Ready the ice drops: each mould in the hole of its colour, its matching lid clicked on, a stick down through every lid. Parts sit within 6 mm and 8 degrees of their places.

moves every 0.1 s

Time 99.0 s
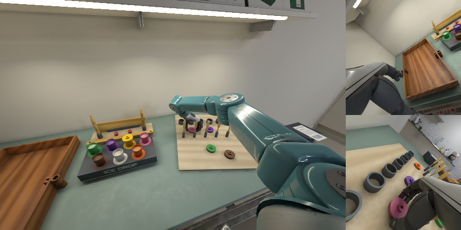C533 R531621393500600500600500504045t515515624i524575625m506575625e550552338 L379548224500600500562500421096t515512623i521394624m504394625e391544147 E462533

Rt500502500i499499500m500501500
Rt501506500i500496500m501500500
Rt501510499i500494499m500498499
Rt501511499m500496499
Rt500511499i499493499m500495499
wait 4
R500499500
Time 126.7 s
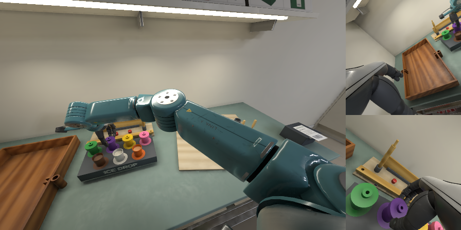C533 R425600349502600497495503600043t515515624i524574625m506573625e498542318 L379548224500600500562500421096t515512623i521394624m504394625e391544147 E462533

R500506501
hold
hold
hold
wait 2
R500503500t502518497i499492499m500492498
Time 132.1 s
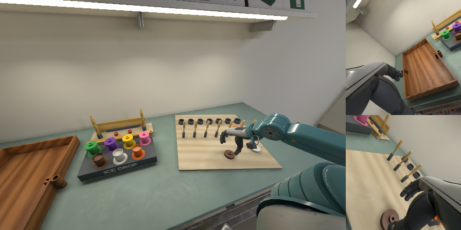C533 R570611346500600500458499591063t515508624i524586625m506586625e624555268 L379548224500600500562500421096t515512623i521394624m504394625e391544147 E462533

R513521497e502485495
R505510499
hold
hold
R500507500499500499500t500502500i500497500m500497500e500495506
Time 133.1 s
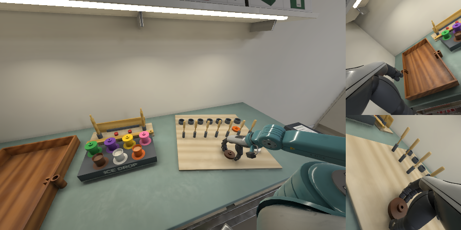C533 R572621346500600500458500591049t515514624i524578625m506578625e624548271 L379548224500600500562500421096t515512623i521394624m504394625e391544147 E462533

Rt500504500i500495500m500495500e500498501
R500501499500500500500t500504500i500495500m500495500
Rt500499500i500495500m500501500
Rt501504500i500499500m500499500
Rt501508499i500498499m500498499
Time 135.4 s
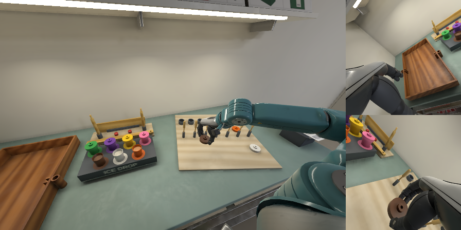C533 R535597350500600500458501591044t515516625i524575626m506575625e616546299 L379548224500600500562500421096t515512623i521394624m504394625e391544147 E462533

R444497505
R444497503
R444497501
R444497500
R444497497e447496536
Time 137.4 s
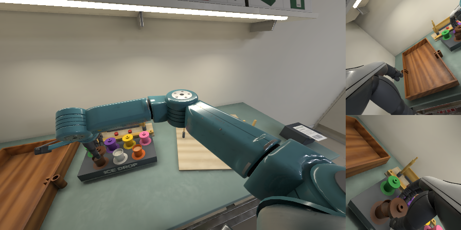C533 R425594328501600499458501591044t515516625i524575626m506575625e506544325 L379548224500600500562500421096t515512623i521394624m504394625e391544147 E462533

R486508496
Rt500511499
hold
hold
R501505501499500501500
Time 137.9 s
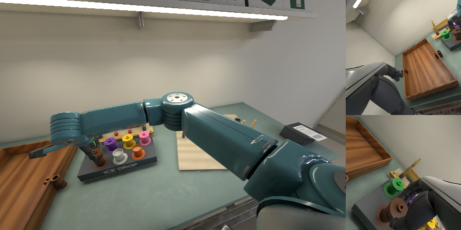C533 R421596327500600500458500591044t515516625i524575626m506575625e503545323 L379548224500600500562500421096t515512623i521394624m504394625e391544147 E462533

R501510501498500502500
R501511501498500501500
R500509501
R500507500
R500505500
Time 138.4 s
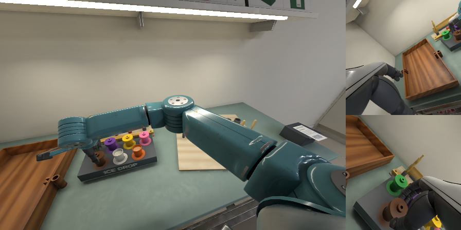C533 R421601328499600497458502591044t515516625i524575626m506575625e504547324 L379548224500600500562500421096t515512623i521394624m504394625e391544147 E462533

R500503500
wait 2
R500503500t501518497i500492498m500493498
R500506500t501524494i499488497m499489497
R500508500t501525494
R500510500t502526494i499487497m500488497
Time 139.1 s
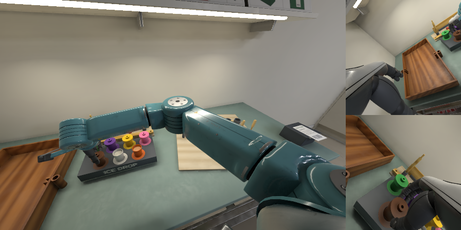C533 R421602328499600498458501591042t514517624i524574625m506574625e504548324 L379548224500600500562500421096t515512623i521394624m504394625e391544147 E462533

Ri499487498
hold
hold
R501504500t501513498i499494499m500494499
R501500500t500501500i500500499m500499500
R500500500t500499500i500501500m500501500
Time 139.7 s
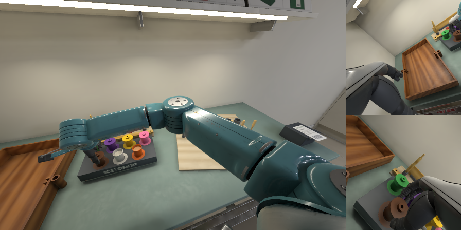C533 R421602328499600498458501591044t514515624i525574625m506574625e504548324 L379548224500600500562500421096t515512623i521394624m504394625e391544147 E462533

Rt500499500i500502500m500502500
Rt500499500i500502500m500502500
Rt500498500i500503500m500503500
Rt500492500i500508500m500509500
Rt501494500i499508500
Rt501497500
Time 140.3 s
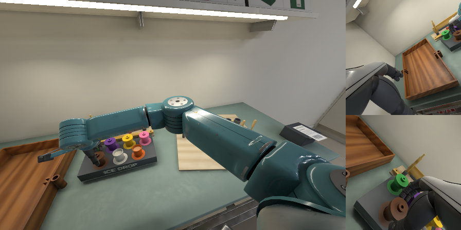C533 R421602328499600498458502591060t514508624i525583625m507583625e504548324 L379548224500600500562500421096t515512623i521394624m504394625e391544147 E462533

R500497500
R501484500i500501500m500501500
R504469501
R516462505500502500500
R529463510500504500500i500501500
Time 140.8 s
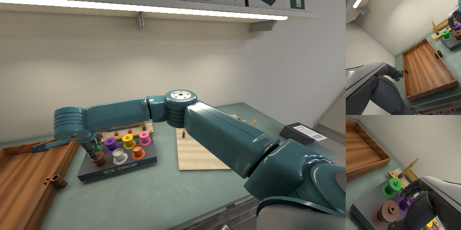C533 R424591328499600498459502591062t515508624i524585625m507585625e507542326 L379548224500600500562500421096t515512623i521394624m504394625e391544147 E462533

R542473515500506500500
R550484517500507499500
R553494518499508499500
R554499518499510499500
R555504519500511499500
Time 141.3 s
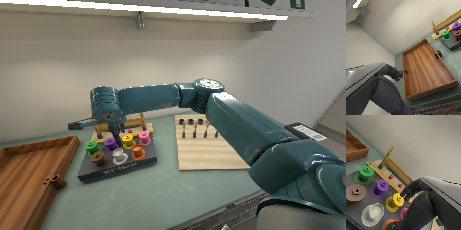C533 R449583337498600498471502596062t515508624i524586625m507585625e528538335 L379548224500600500562500421096t515512623i521394624m504394625e391544147 E462533

R554506519500511499500
R554509518500512499500
R554510517500513499500
R554510517500513499500
R554510516499513499500
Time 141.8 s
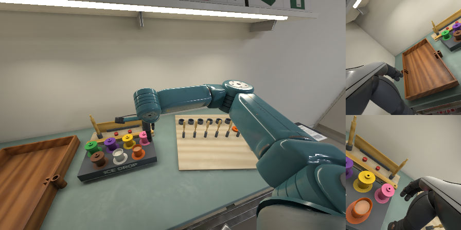C533 R478587347498600499493501600062t515508624i524586625m507585625e552541338 L379548224500600500562500421096t515512623i521394624m504394625e391544147 E462533

R555510515499513499500
R555509513500514499500
R555509512500514499500
R555510511500514499500
R555510509500514499500
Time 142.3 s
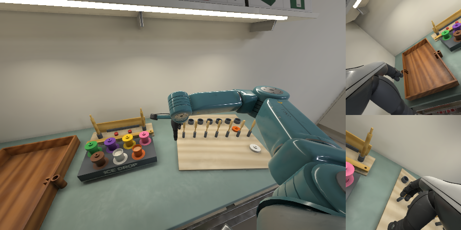C533 R504592353498600499516502599062t515508624i524586625m507585625e577544333 L379548224500600500562500421096t515512623i521394624m504394625e391544147 E462533

R555509508500514499500
R555509507500514499500
R556509505500514499500
R556509504500514499500
R556510503500514499500
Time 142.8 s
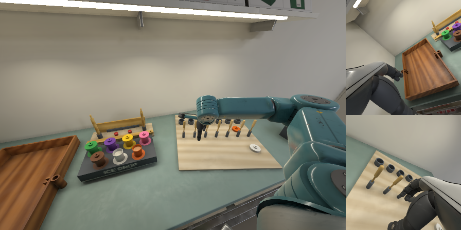C533 R537597357499600499543501590062t515508624i524586625m507585625e599546320 L379548224500600500562500421096t515512623i521394624m504394625e391544147 E462533

R556510501500513499500
R556509500501512500500
R556509499501512500500
R556509498500512499500e523500464
R556509498500511499500e520502463
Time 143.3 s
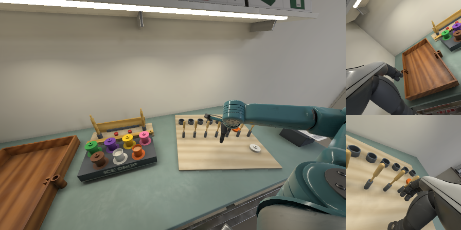C533 R567602357500600500562501578062t515508624i524586625m507585625e615545301 L379548224500600500562500421096t515512623i521394624m504394625e391544147 E462533

R556510498500510500500
R556511498500510500500
R555512498500509499500
R554513498501507499500e509498471
R552514498501506499500e507499475
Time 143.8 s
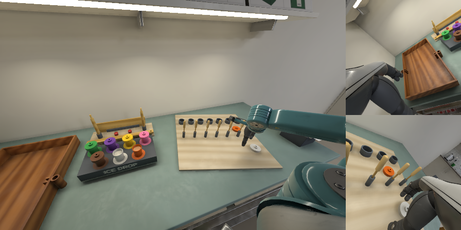C533 R594607356500600499574501568062t515508624i524586625m507585625e622543283 L379548224500600500562500421096t515512623i521394624m504394625e391544147 E462533

R542516498500504500500e505500481
R530516499
R515510500
R505503500
hold
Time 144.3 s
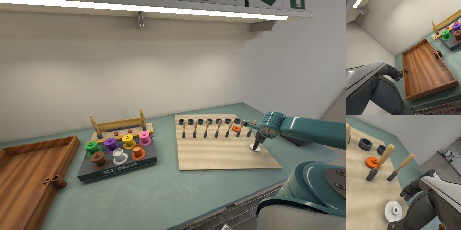C533 R610615356500600499577501564062t515508624i524586625m507585625e623544277 L379548224500600500562500421096t515512623i521394624m504394625e391544147 E462533

hold
hold
hold
R499507500t500505500i500494500m500495500
R499514500
R500515500t500505500i500494500m500495500
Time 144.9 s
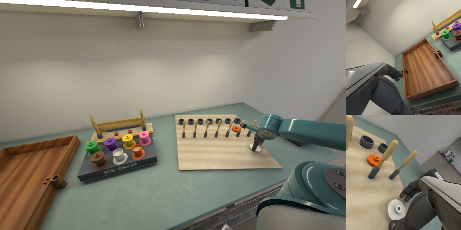C533 R610617356500600499577500564055t515511624i524581625m507582625e623544279 L379548224500600500562500421096t515512623i521394624m504394625e391544147 E462533

R501512500t500504500i500495500m500495500
R501508500t500504500i500495500m500495500
R500504500t500504500i500495500m500495500
Rt500499500i500496500m500496500
Rt501500500i500501500m500501500
Rt501504500i499499500m500499500
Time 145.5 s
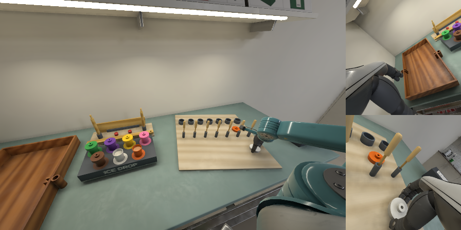C533 R610621356500600500577500564046t515514624i524575625m506575625e623544280 L379548224500600500562500421096t515512623i521394624m504394625e391544147 E462533

Rt501510499i499497500m500498500
Rt501512499i499495500m500496499
hold
Rt500511499i500493499m500494499
hold
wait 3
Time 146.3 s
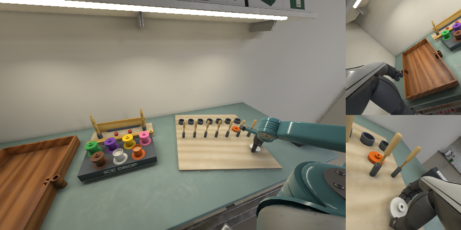C533 R610621356500600500577500564043t515516625i524575625m507575625e623544280 L379548224500600500562500421096t515512623i521394624m504394625e391544147 E462533

R495487500e501501496
R488474501500499500500e501500496
R474469502500497500500e499500503
R459472503500495500500
R449478504500492500500
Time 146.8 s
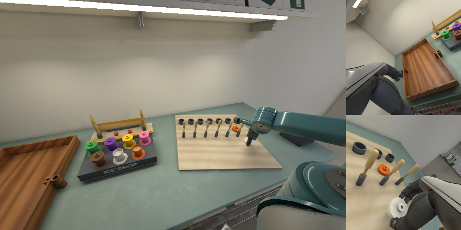C533 R597608357500600500573500568043t515516625i524575625m507574625e623544281 L379548224500600500562500421096t515512623i521394624m504394625e391544147 E462533

R446484504500491500500
R445489504500490500500
R444491504499488500500
R444493504499487500500
R444495504500487500500
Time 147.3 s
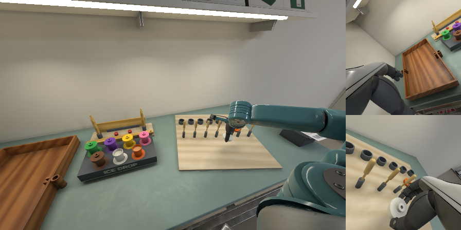C533 R567603359500600500557500582043t515516625i524575625m507574625e616544298 L379548224500600500562500421096t515512623i521394624m504394625e391544147 E462533

R444495503500486500500
R443495502500485501500
R443495501500485501500
R444495499500485500500
R444495497500484500500e469502531
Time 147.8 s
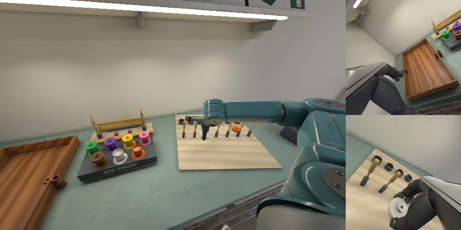C533 R537600359500600500533500594043t515516625i524575625m507574625e602546317 L379548224500600500562500421096t515512623i521394624m504394625e391544147 E462533

R444495495500484501500e467499528
R444495494500484501500e463497527
R444495492500484500500e462498525
R444495491500484500500
R445495489500484500500
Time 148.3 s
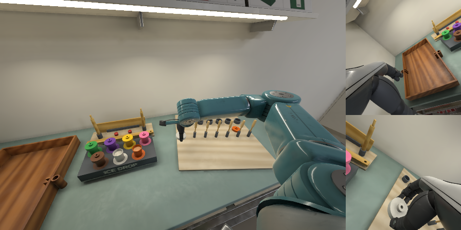C533 R507598355500600500504500600043t515516625i524575625m507574625e582546331 L379548224500600500562500421096t515512623i521394624m504394625e391544147 E462533

R446495487500485501500
R446495486500485501500
R446495484500485501500
R446495483500486500500
R446495482500487500500e454495506
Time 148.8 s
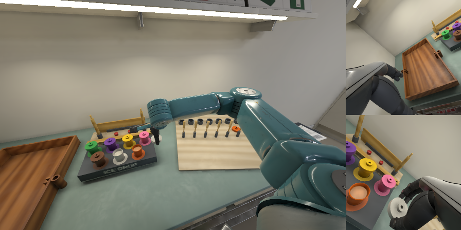C533 R481595348500600500480500598043t515516625i524575625m507574625e558546338 L379548224500600500562500421096t515512623i521394624m504394625e391544147 E462533

R446495481500488501500
R447496481500489501500
R447497482500490501500
R448499482500492500500
R450502483500493500500
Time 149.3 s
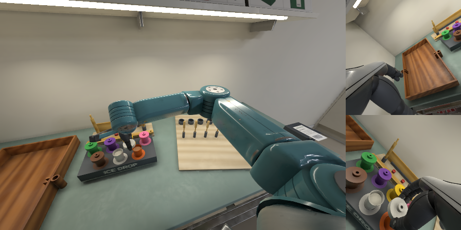C533 R450593337501600500460501592043t515516625i524575625m507574625e533544337 L379548224500600500562500421096t515512623i521394624m504394625e391544147 E462533

R460506486
R473509490
R486506495
hold
hold
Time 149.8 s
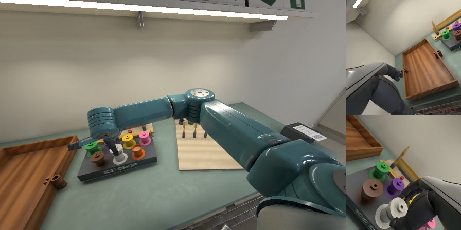C533 R440596333500600500458500591043t515516625i524575625m507574625e520545333 L379548224500600500562500421096t515512623i521394624m504394625e391544147 E462533

R501501500500499501500
R500501500
hold
hold
R500504501500500499500
R500509502499500498500
